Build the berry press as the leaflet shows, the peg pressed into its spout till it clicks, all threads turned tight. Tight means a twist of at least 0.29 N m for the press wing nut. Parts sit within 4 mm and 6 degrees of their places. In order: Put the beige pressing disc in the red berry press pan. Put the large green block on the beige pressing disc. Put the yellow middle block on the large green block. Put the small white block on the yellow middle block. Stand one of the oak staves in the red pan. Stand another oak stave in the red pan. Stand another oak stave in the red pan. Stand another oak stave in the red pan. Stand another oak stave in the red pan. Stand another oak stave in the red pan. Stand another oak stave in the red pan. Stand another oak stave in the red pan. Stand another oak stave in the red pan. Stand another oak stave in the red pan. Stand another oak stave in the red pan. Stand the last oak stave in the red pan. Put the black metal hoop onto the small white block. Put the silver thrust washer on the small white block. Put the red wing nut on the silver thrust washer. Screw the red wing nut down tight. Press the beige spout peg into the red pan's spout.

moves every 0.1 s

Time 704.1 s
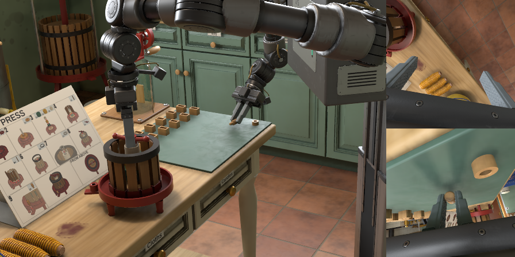C523 R523722786449567447572500431017e557614805 L452650596500600500511500401110e499567558

R494469486504489497500
R491469480505485496500
R489470477505482496500
R488470476506481496500
R489471476507481496500
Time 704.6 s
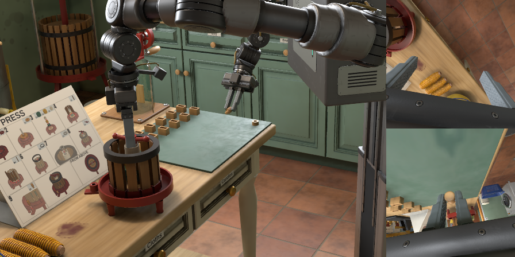C523 R518707777466574442587501450017e565594808 L453650596500600500512500401110e499567558

R489472477507481496500
R488472477507480497500
R487471477507480498500
R487471477507481498500
R487472478508481498500
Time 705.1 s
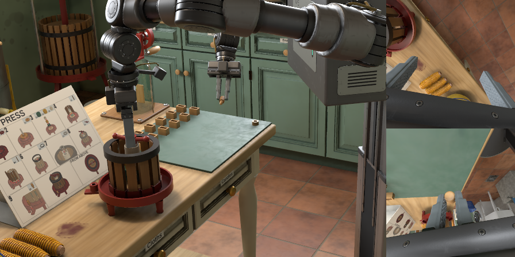C523 R512692766489582444598500481017e565589808 L453650596500600500511500401110e499567558

R486472478508481499500
R486472478508481500500
R486472478507482500500
R486472478507481501500
R486473479507482501500
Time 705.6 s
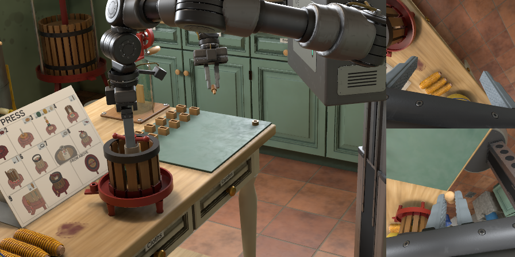C523 R505678755506589455599501514017e555595807 L453650596500600500511500401110e499567558

R488478482506485501500
R490483486505488501500
R492485487504490501500
R493487488503491501500e478501493
R494489490502492501500e481489493 Le500500501
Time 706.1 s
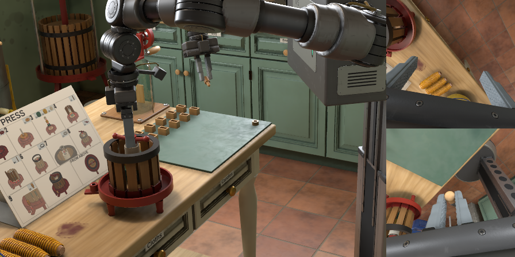C523 R499669748513593465594500534017e542601803 L453650596500600500511500401110e499567558

R495491494502494501500e487487496
Re494492498
hold
hold
hold
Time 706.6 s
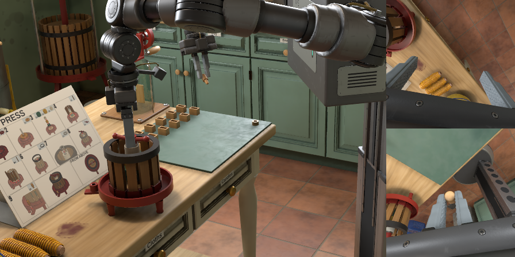C523 R498667747514593467592500539017e539597803 L453650596500600500511500401110e499567559

B500500505
B500500518
R500499498 B501500535
L500500497 B501500549
R499499496 L500501496 B500500558
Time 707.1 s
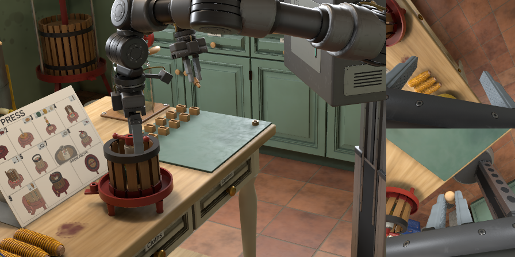C523 R489667737517593468588500548017e524597796 L458650583500600500521500402110e508567550

L501501497 B499500564
B499500565
B499500560
B499500549
B499500534
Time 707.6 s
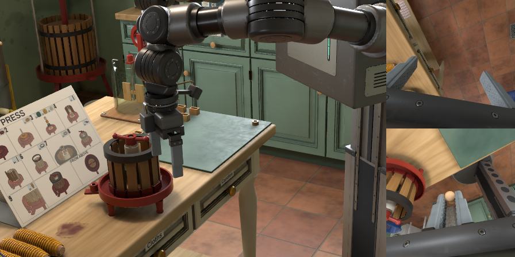C523 R472666711524593473575500566017e493597777 L477650553500600500542500409110e533567532

B499500518
R500500502 L499499502
R500500503 L499499503
hold
L500500500
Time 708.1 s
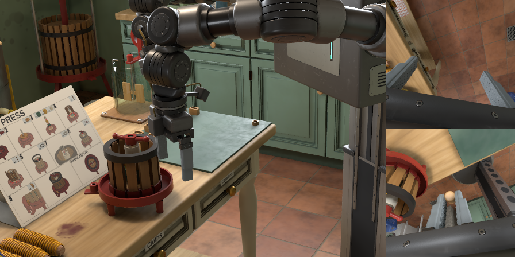C523 R471667708524593474573500569017e490597774 L480650550500600500545500411110e537567531

hold
hold
hold
hold
R499501501501497501500
